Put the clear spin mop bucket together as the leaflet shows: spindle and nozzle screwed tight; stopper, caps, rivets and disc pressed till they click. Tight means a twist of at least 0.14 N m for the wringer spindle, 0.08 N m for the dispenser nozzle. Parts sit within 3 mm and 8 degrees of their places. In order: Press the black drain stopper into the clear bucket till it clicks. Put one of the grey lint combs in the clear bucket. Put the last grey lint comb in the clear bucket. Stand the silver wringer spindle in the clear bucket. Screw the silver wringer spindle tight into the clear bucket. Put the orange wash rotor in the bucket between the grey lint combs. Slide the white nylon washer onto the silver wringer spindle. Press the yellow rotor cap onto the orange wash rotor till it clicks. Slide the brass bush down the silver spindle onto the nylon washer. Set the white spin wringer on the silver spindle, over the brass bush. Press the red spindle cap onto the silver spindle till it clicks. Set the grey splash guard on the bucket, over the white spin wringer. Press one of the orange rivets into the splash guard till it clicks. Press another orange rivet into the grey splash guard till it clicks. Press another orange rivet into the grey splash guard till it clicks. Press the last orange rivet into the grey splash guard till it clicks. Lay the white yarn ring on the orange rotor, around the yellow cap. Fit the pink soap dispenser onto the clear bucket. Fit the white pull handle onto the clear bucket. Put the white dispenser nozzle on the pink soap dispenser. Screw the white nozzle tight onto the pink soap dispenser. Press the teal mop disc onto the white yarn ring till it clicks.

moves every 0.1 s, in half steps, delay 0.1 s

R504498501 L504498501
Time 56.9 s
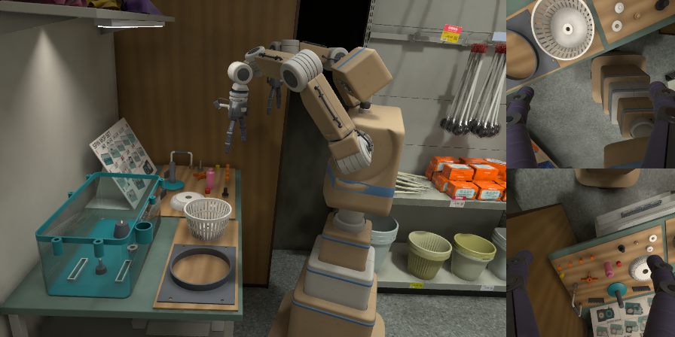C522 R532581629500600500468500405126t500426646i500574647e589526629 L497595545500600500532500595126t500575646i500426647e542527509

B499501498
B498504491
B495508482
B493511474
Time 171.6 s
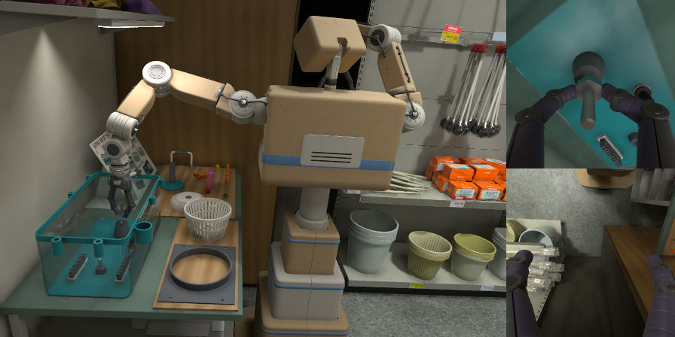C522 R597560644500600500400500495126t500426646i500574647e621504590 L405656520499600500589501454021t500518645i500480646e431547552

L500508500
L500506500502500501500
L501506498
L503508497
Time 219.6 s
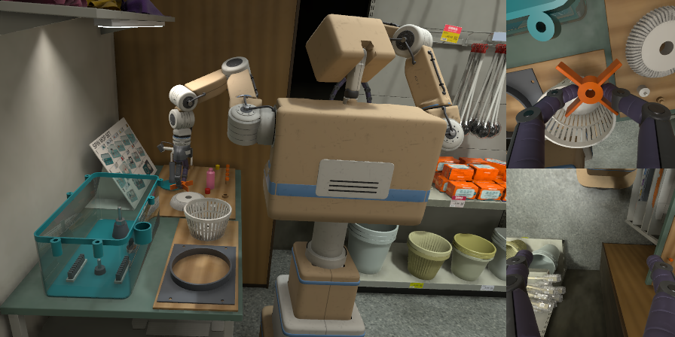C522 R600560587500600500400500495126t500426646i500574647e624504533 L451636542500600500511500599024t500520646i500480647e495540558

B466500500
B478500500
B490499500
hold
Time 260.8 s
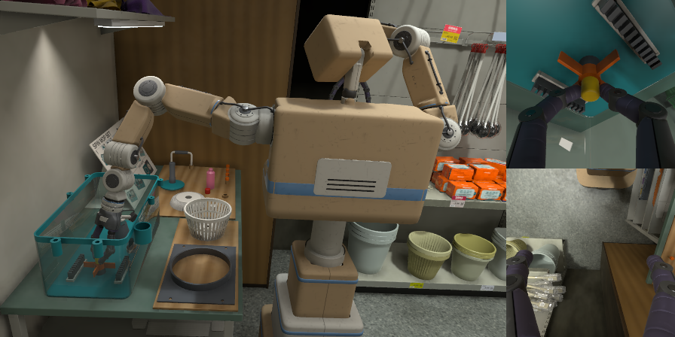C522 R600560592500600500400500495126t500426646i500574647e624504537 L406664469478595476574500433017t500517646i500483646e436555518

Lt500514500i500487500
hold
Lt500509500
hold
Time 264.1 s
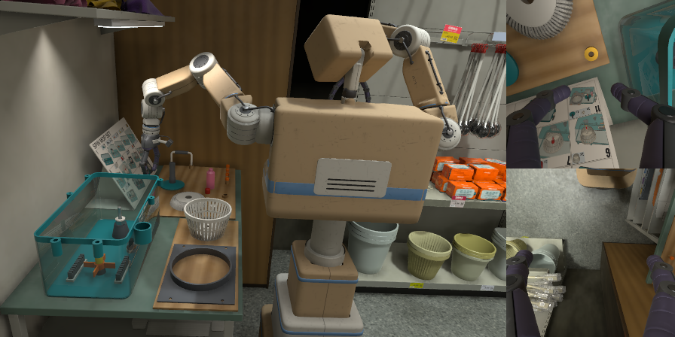C522 R599560592500600500400500495126t500426646i500574647e624504537 L417637566495600500475499403046t500531646i500469646e469540555

L499600494499524494500
L501588496500520497500
L501572496501514498500
L503542497501508498500
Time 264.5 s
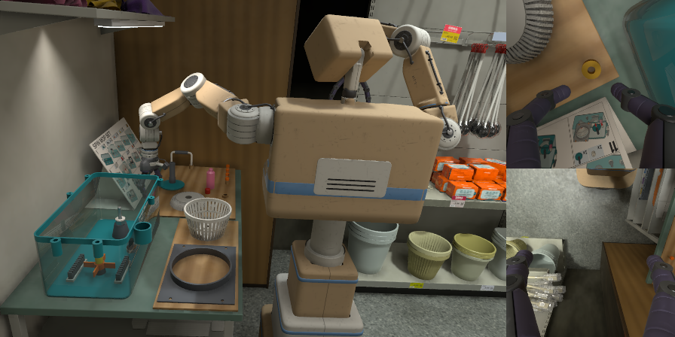C522 R599560592500600500400500495126t500426646i500574647e624504537 L417659565499600499458499409046t500531646i500469646e463556555

L501514496
hold
hold
L504510498502500501500
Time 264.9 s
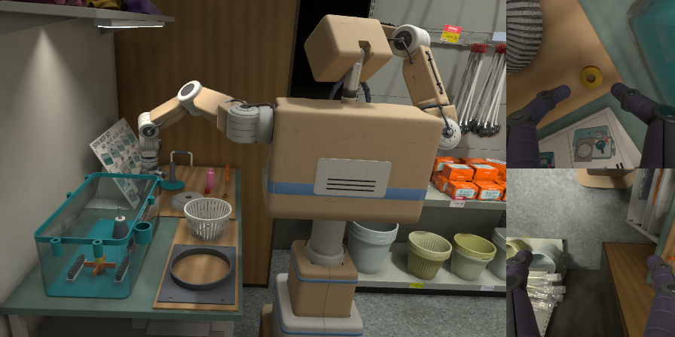C522 R600560592500600500400500495126t500426646i500574647e624504537 L417665565500600500455500411046t500531646i500469646e461561554

L505526497
L503530497
L503528497
L503520497
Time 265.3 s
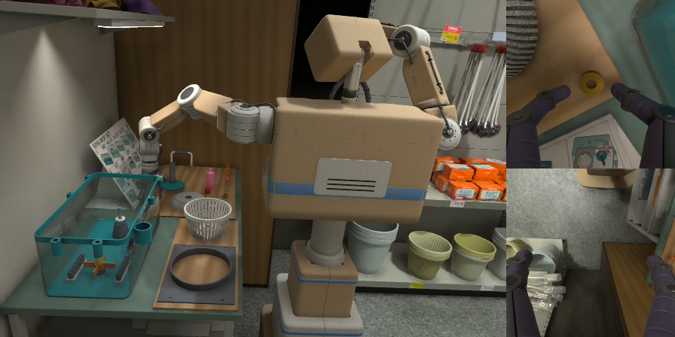C522 R600560592500600500400500495126t500426646i500574647e624504537 L417670565500600500455500411046t500531646i500469646e460565554

L503510497
hold
Li500500501
L503498500t500497500i500504500
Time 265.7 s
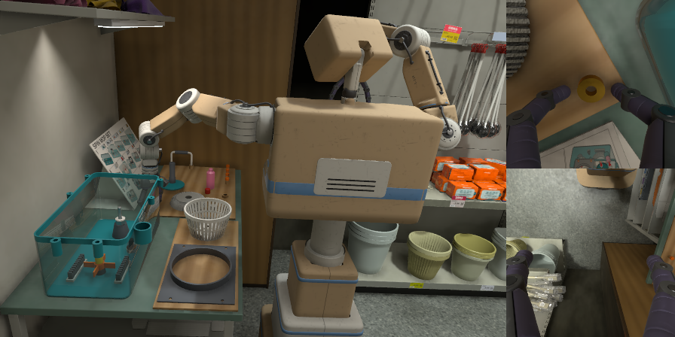C522 R600560592500600500400500495126t500426646i500574647e624504537 L417673565500600500455500411046t500531646i500469646e460567553

Lt500493499i500510499
Lt500496500i500504500
L501498496t500496501i500504501
Lt500497501i500503501
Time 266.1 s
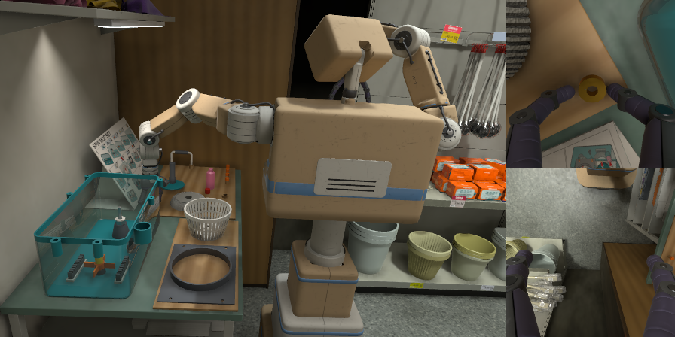C522 R600560592500600500400500495126t500426646i500574647e624504537 L417673565500600500455500411036t500527645i500474646e460568553

Lt500496501
Lt500495500i500505500
Lt500494500i500506500
Lt500493499
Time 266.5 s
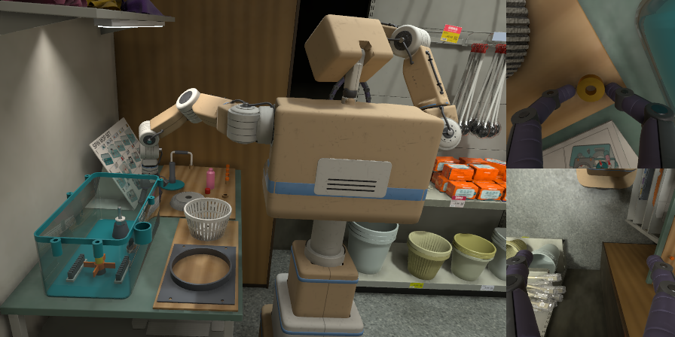C522 R600560592500600500400500495126t500426646i500574647e624504537 L417673565500600500455500411032t500524647i500476647e460567553

Lt500493499i500506500
Lt500493499i500506499
Lt500496499
Lt500492497i500511496
Lt500488496i500517494
L504496498t500488495i500518493
L504470498i500517494
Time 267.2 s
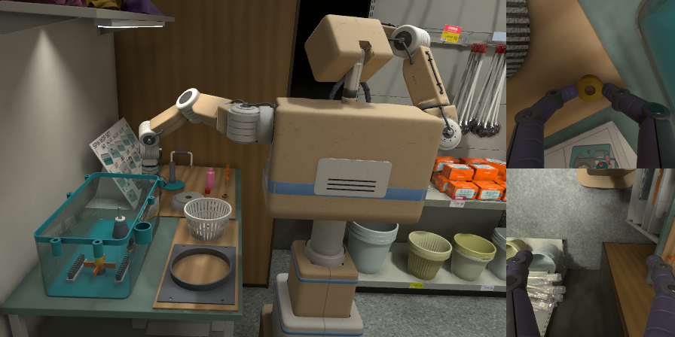C522 R600560592500600500400500495126t500426646i500574647e623504537 L417673565500600500455500411025t500520646i500479647e460568553

L501440498t500488496
L501416496
L501402493
L495396491
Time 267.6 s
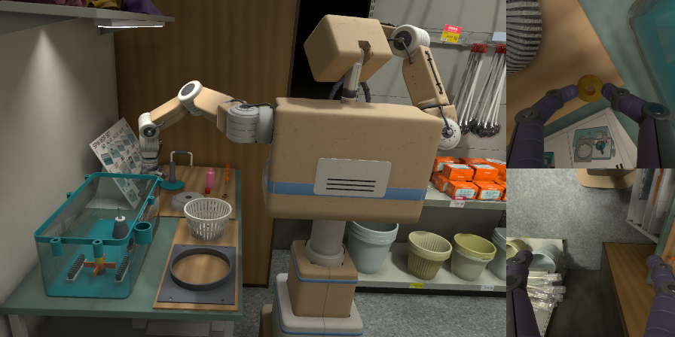C522 R600560592500600500400500495126t500426646i500574647e624504537 L417663565499600501455500411024t500520646i500479646e462559555

L489396485500498500500
L484396482500492500500
L481400479498484499500
L475406474498478499500
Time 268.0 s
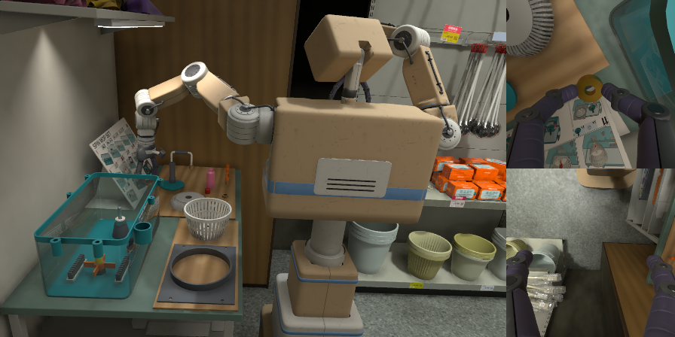C522 R600560592500600500400500495126t500426646i500574647e624504537 L414641562499600501457501410024t500520646i500479646e464544552

L470414470498476499500
L469426469500482500500
L473444473
L486468483
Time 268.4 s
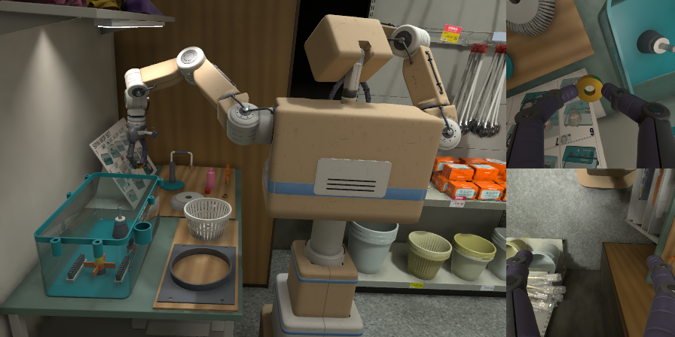C522 R600560592500600500400500495126t500426646i500574647e624504537 L408624557499600501472500404024t500520646i500479646e461533545

hold
hold
hold
B499500500
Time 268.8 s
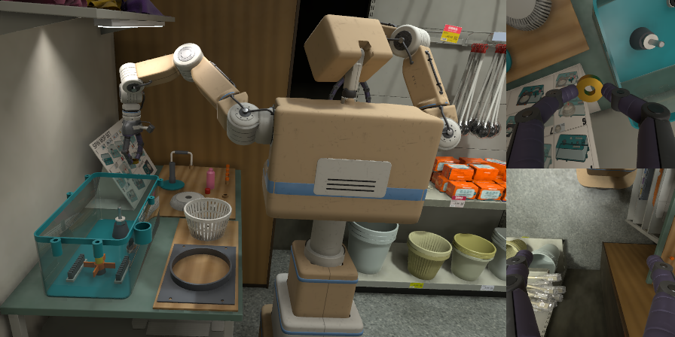C522 R600560592500600500400500495126t500426646i500574647e624504537 L406620555500600500472500404024t500520646i500479646e459531542

B491500500
B476499500
B461499499
B451499499
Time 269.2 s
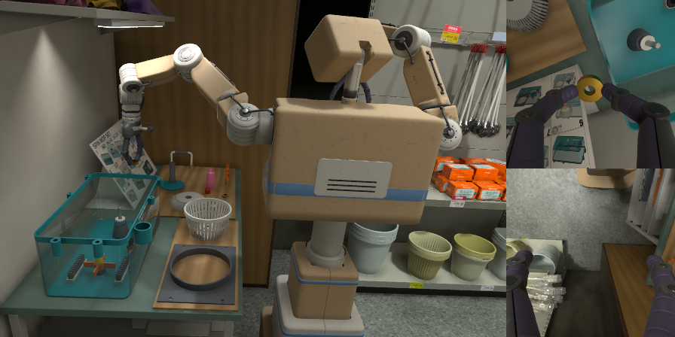C522 R600561589500600499400500495126t500426646i500574647e624504532 L406621551500600500472500404024t500520646i500479646e460531538

B448499500
B453499500
B464499500
B479499500
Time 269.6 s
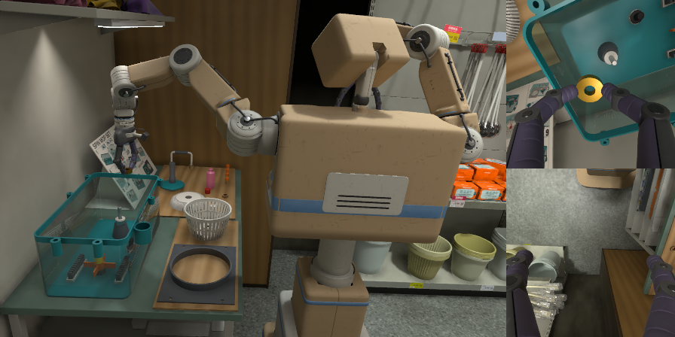C522 R602560566500600500400500495126t500426646i500574647e626504512 L408620529499600501472501404024t500520646i500479646e461531518

hold
hold
hold
hold
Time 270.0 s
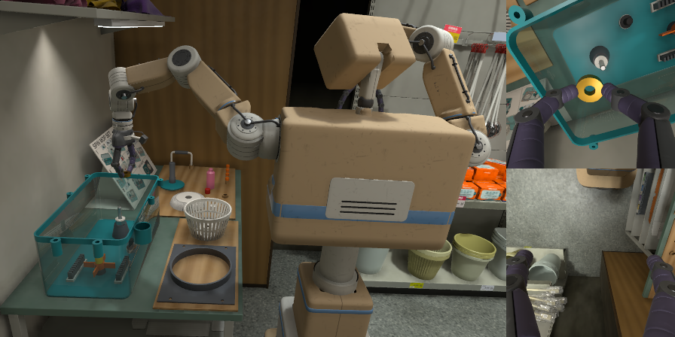C522 R602561562500600500400500495126t500426646i500574647e626504507 L408620525499600500472500404024t500520646i500479646e462531512

hold
hold
hold
hold
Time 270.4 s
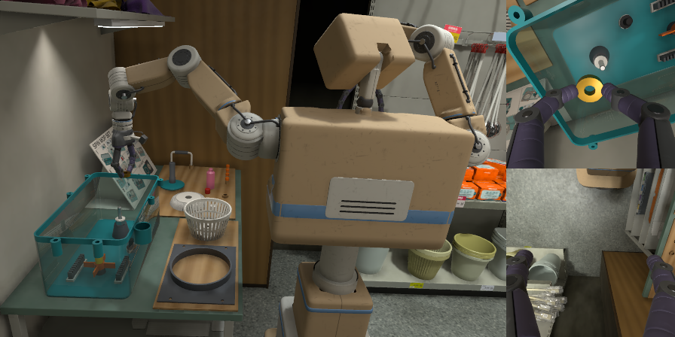C522 R602560562500600500400500495126t500426646i500574647e626504507 L408620525499600501472500404024t500520646i500479646e462531512

hold
hold
L498516490500498500500
L490540484500496497500
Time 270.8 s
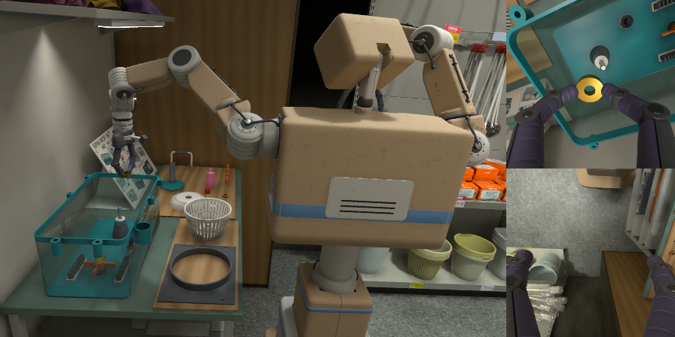C522 R602560562500600500400500495126t500426646i500574647e626504507 L408620525499600500472500404024t500520646i500479646e462531512

L484566479500494497500
L479584475500492497500
L484582479498492499500
L490562484500494500500
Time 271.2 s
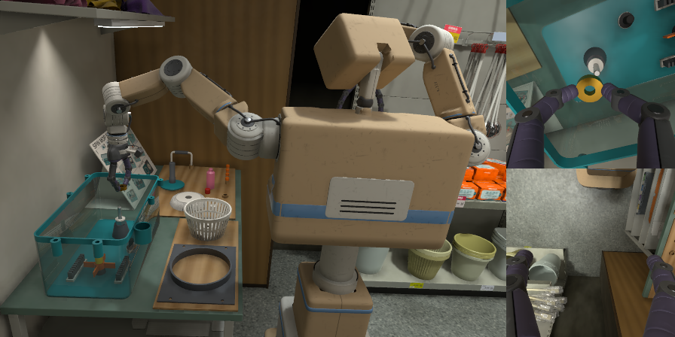C522 R602560562500600500400500495126t500426646i500574647e626504507 L405634521502600500476500403024t500520646i500479646e455540511

L498532490
L502508494
L504496498500500500500
hold
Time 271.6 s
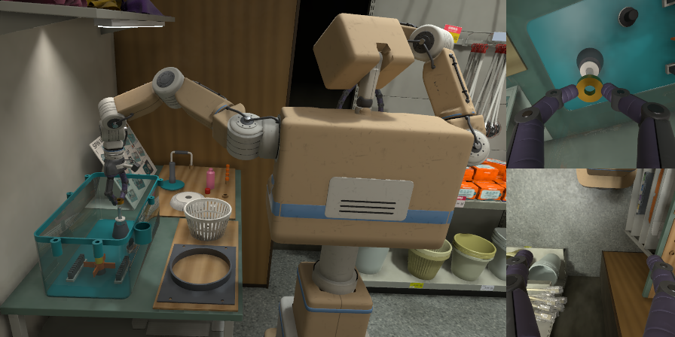C522 R602560562500600500400500495126t500426646i500574647e626504507 L403643519502600500478500402024t500520646i500479646e452546511

hold
L503498497
L503502497
L503504500
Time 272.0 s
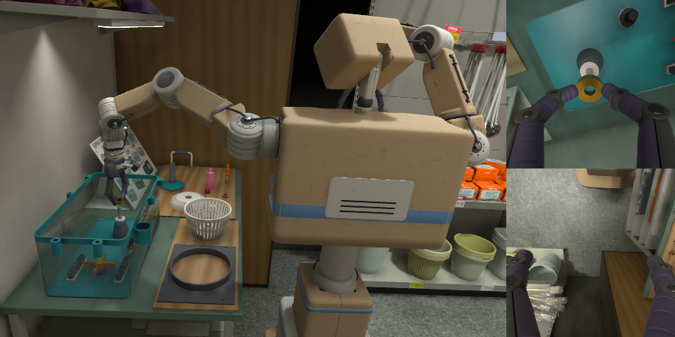C522 R602560562500600500400500495126t500426646i500574647e626504507 L403643519503600499478500402024t500520646i500479646e452546510

L503506500
L501508498
L503508497
L504508498
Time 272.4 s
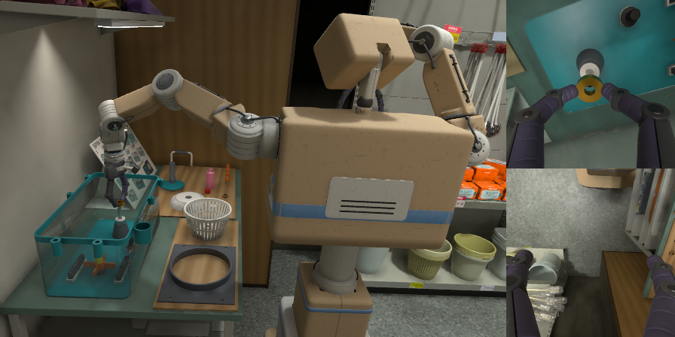C522 R602560562500600500400500495126t500426646i500574647e626504507 L403645520503600499478500402024t500520646i500479646e451548510

L504508498
L503508497
L503506497
L503506497
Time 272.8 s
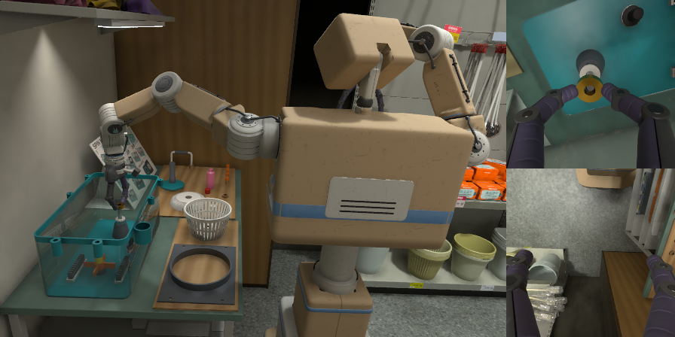C522 R602560562500600500400500495126t500426646i500574647e626504507 L403648520503600499478500402024t500520646i500479646e451550510

L503508497
L503508497
L504508498
L503508500
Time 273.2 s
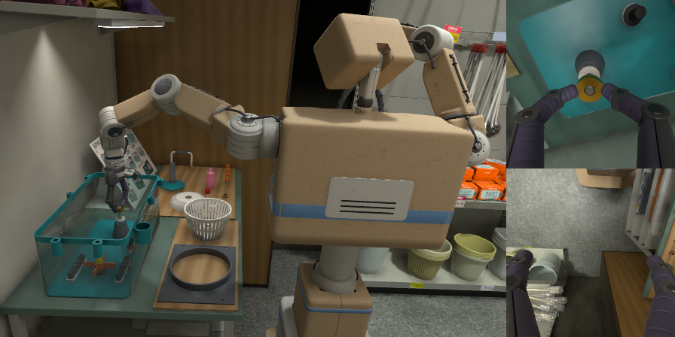C522 R602560562500600500400500495126t500426646i500574647e626504507 L403650520503600499478500402024t500520646i500479646e450551510

L503506500
L503506497
L503508497
L503508497
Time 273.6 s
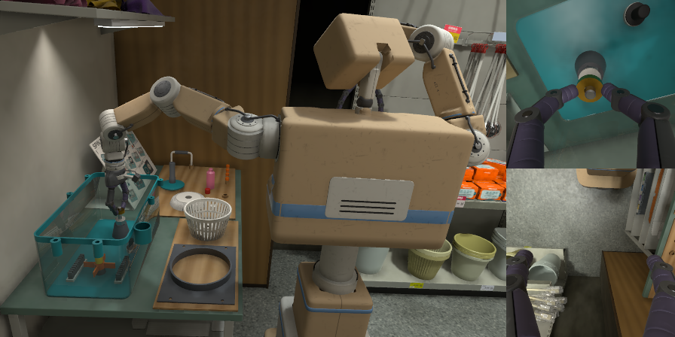C522 R602560562500600500400500495126t500426646i500574647e626504507 L403653520503600499478500402024t500520646i500479646e450553510

L503506497
L503506497
L503508497
L504508498
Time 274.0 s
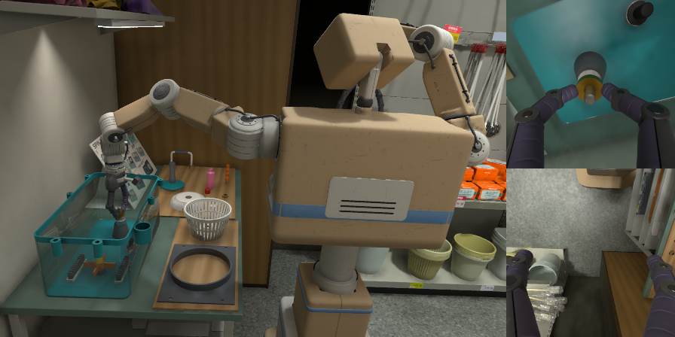C522 R602560562500600500400500495126t500426646i500574647e626504507 L403655520503600499478500402024t500520646i500479646e450555510

L504508498
L503508497
L503504497
hold
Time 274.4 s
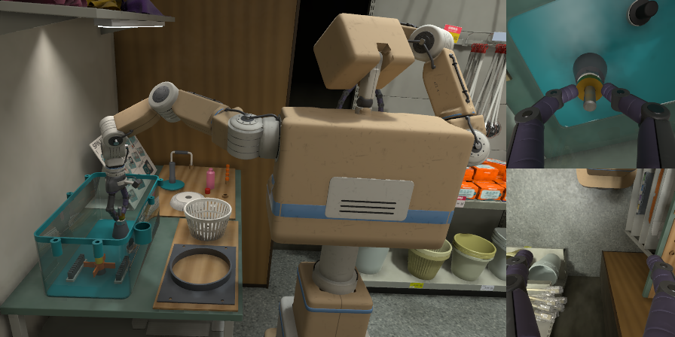C522 R602560562500600500400500495126t500426646i500574647e626504507 L403658520503600499479500402024t500520646i500479646e449557510

hold
L503498500t500494498i500509497
Lt500500499i500501500
Lt500502500i500498500
Lt500504500i500496500
Lt500508500i500492500
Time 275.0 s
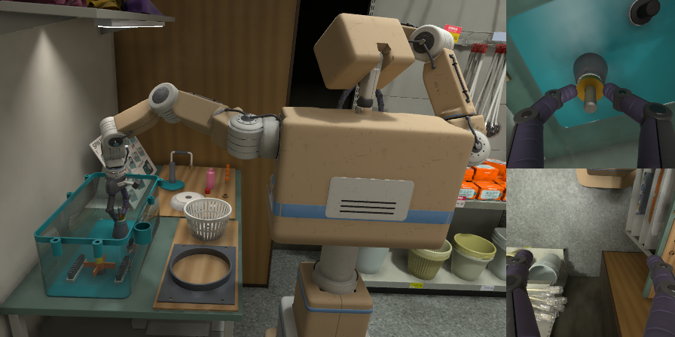C522 R602560562500600500400500495126t500426646i500574647e626504507 L403658520503600499478500402028t500522646i500477647e449557510

Lt500508500
Lt500505500i500496500
Lt500501500i500499500
L503480497
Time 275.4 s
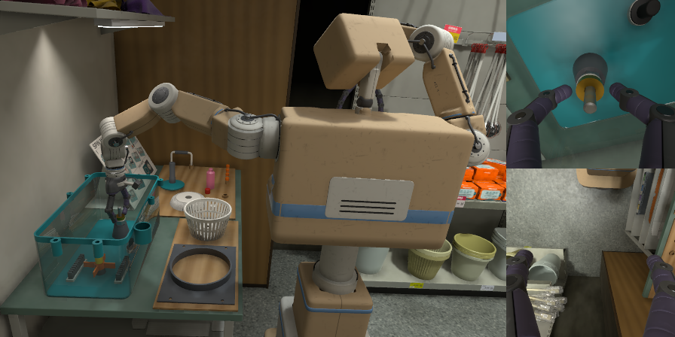C522 R602560562500600500400500495126t500426646i500574647e626504507 L403658520503600499478500402043t500530646i500471647e449557510

L503452497
L504424498500502500500
L505408497500504500500
L507400498500506500500
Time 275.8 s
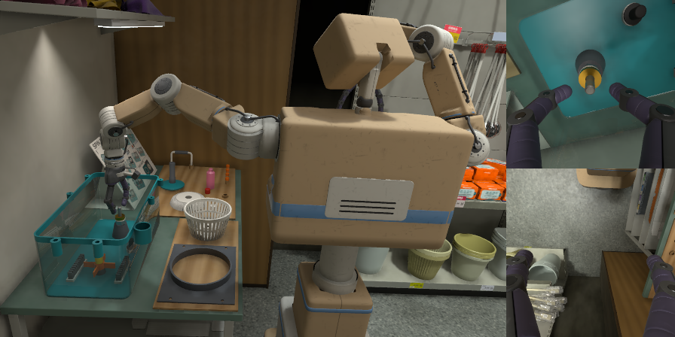C522 R602560562500600500400500495126t500426646i500574647e626504507 L403647520502600500478500403042t500529646i500471647e451551510

L508396496500506500500
L515398494500506500500
L528404492500506500500
L552428491497506500500e549454519
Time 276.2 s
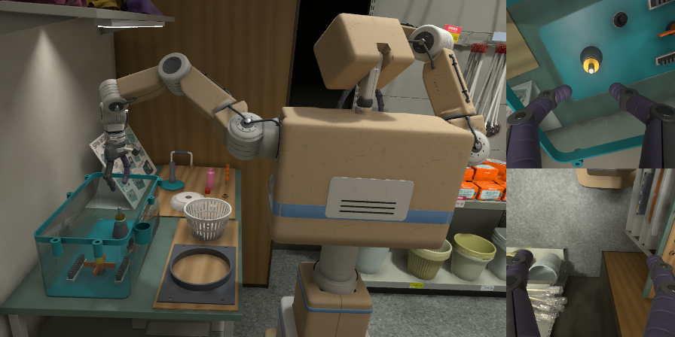C522 R602560562500600500400500495126t500426646i500574647e626504507 L404629520502600500474501403042t500529646i500471647e456536510

L582462492498506499500e571470543
L600488494498506499500
L605498495498506499500
L605498495498508499500
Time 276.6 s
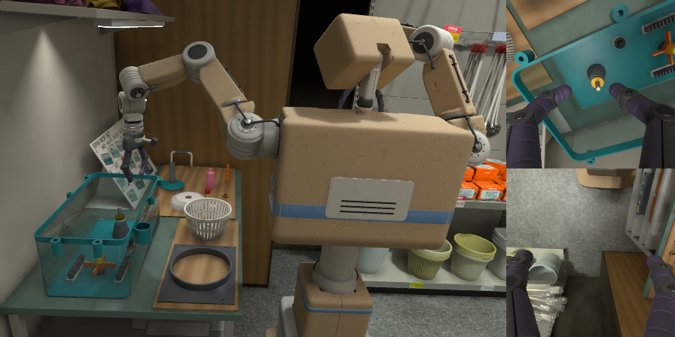C522 R602560562500600500400500495126t500426646i500574647e626504507 L422620519501600500469500405042t500529646i500471647e471528517

L605500495498508499500
L603506497500506500500
L602514499500506500500
L595530498498506499500
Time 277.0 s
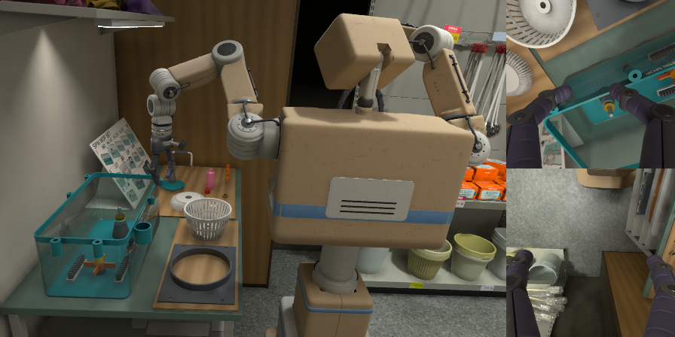C522 R602560562500600500400500495126t500426646i500574647e626504507 L443621519500600500465500406042t500529646i500471647e490526525

L584550499498506499500
L561560498500506497500
L534558497
L515544497500502500500
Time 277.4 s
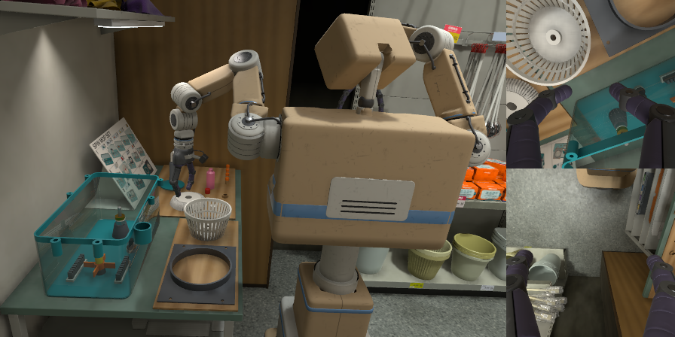C522 R602560562500600500400500495126t500426646i500574647e626504507 L457630519500600500461500408042t500529646i500471647e502532531

L507520498
hold
L503496497
hold
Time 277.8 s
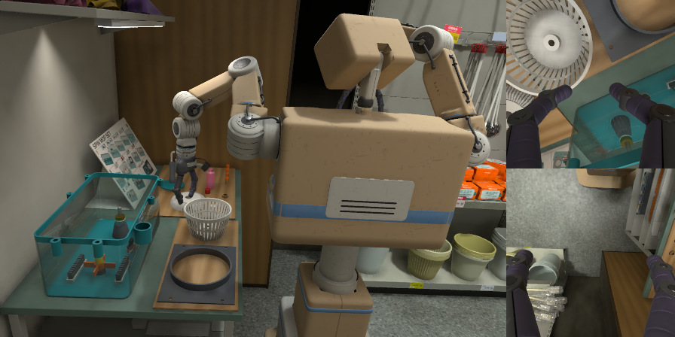C522 R602560562500600500400500495126t500426646i500574647e626504507 L459636519500600500460500408042t500529646i500471647e502536533

hold
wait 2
L500496497
hold
hold
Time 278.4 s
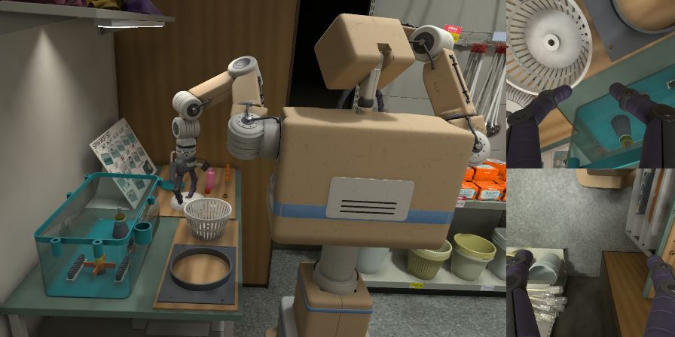C522 R602560562500600500400500495126t500426646i500574647e626504507 L459636519500600500460500408042t500529646i500471647e502536533

hold
B503500500
B511500500
L503498500 B520500500
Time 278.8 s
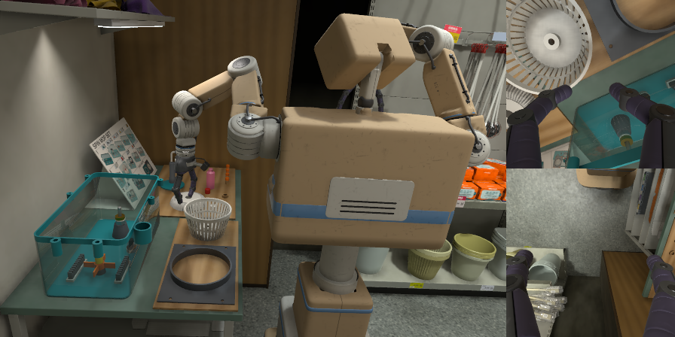C522 R602560562500600500400500495126t500426646i500574647e626504507 L459636520500600500460500408042t500529646i500471647e502536533

B527500500
B530500500
B528500500
B519500500
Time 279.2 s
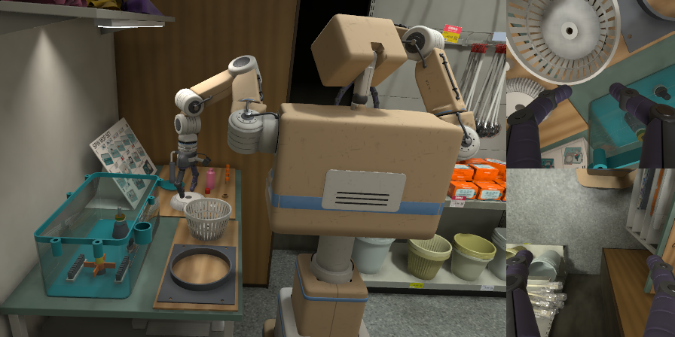C522 R601561575500600499400500495126t500426646i500574647e625505518 L458636532500600499460499408042t500529646i500471647e502537544

hold
hold
hold
hold
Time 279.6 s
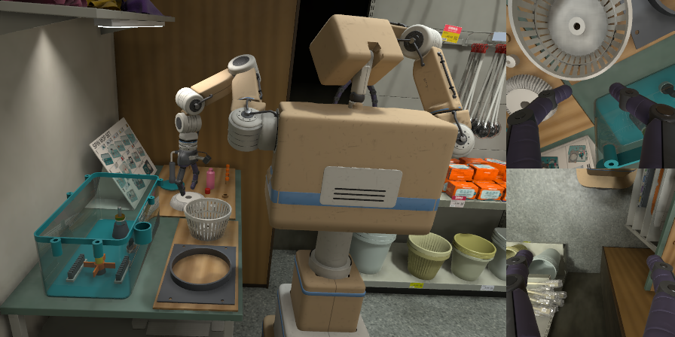C522 R601560577500600500400500495126t500426646i500574647e625504522 L458636534500600500460500408042t500529646i500471647e501536548

hold
hold
hold
hold
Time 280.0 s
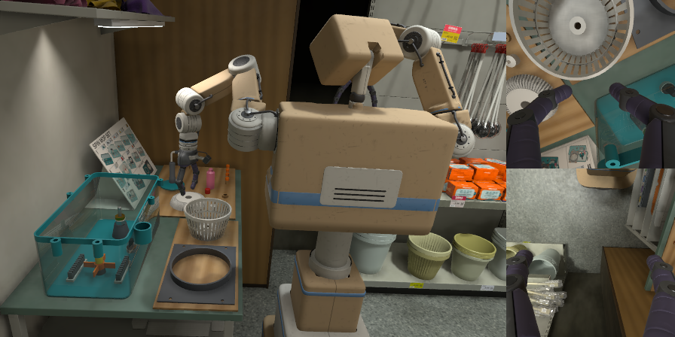C522 R601561578500600500400500495126t500426646i500574647e625504523 L458636535500600500460500408042t500529646i500471647e501537548

L524502493500502500500t500502500i500498500
L546508494500504500500
R504500498 L569520492502506501500
L579528489502508501500
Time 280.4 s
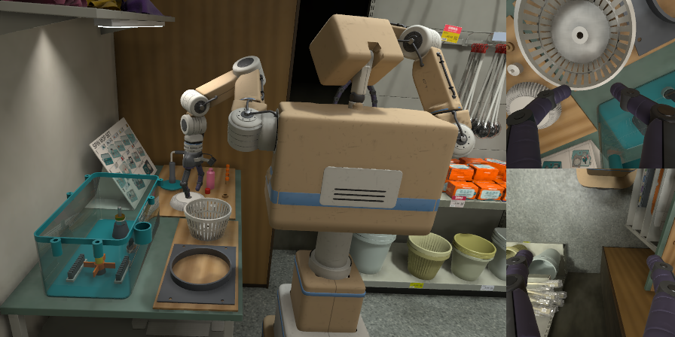C522 R601560577500600500400500495126t500426646i500574647e625504523 L463637534500600500459500409045t500531646i500470647e505537549

L566534489500506500500
L545532493
L522520495501502498500
hold
